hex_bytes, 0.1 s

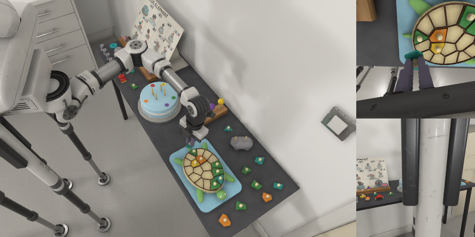R 53 916 505, -8 99 -9, 73 0 -68, 11. Base. Camera 1828, 0 83 56, 100 0 0

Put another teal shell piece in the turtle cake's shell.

7428678AD7CD814610FFF800800800
